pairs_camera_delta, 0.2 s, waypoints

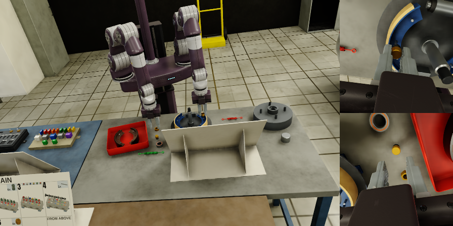R -82 69 1421, 15 82 55, -99 8 14, 32. L 174 -2 1404, 14 82 55, -99 9 13, 17. Base. Camera 1773, -15 -82 -55

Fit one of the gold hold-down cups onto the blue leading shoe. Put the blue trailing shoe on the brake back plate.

R: position x=+0 y=+0 z=+0 | L: position x=+1 y=+4 z=+3 grip=-17 | base forward=+0 left=+0 turn_left=+0.0
